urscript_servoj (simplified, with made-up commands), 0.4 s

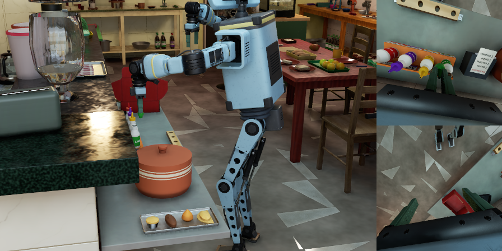R joints 99 41 -62 113 -80 115 -105, 388 -190 419, 0 1 -100, 0 100 1, 110. L joints 97 88 -97 103 -92 80 -129, 358 529 217, 0 0 -100, -58 82 0, 11. Torso joints 503. Base. Camera -724 2491 917, 37 -87 -33, -92 -39 0
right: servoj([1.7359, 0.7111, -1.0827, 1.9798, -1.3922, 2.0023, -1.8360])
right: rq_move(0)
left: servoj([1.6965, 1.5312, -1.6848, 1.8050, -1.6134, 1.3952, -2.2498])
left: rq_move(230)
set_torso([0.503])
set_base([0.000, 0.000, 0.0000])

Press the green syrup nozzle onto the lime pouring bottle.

left: servoj([1.6911, 1.5235, -1.6496, 1.6340, -1.5892, 1.4249, -2.4153])
left: rq_move(255)
